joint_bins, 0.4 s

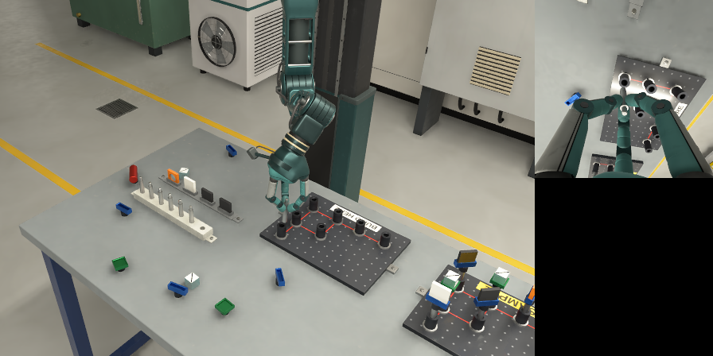R joints -47 0 113 -35 -91 -126, 348 190 965, 1 0 -100, -96 26 -1, 5, tips 0 -11 151, 10 6 152, -10 6 152. Torso joints 832. Base. Camera 1156 784 1768, -63 -51 -59, -64 77 2

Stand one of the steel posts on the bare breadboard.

72 147 105 111 100 171 33 128 128 128 128 128 128 128 128 128 128 128 128 128
